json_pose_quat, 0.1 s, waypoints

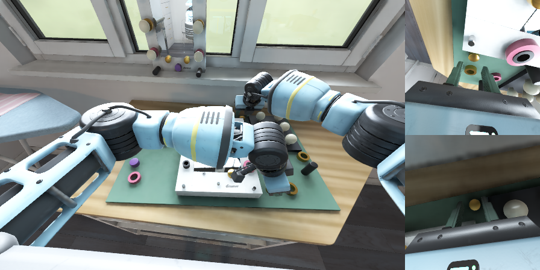R 755 -155 43, 44 1 -90, 3 -100 1, 41. L 401 -202 57, 2 -44 -90, 100 4 0, 43. Base. Camera 221 5 458, 67 5 -74, 7 -100 0
{"right": {"position": [0.755, -0.155, 0.043], "rotation": [0.000, 0.974, 0.018, 0.224], "gripper": 0.041}, "left": {"position": [0.401, -0.202, 0.057], "rotation": [0.163, 0.677, 0.701, -0.156], "gripper": 0.043}, "base": [0.000, 0.000, 0.000]}

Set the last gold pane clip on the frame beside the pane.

{"right": {"position": [0.749, -0.154, 0.056], "rotation": [-0.004, 0.975, 0.016, 0.222], "gripper": 0.043}, "left": {"rotation": [0.163, 0.675, 0.702, -0.155]}, "base": [0.000, -0.001, -0.001]}
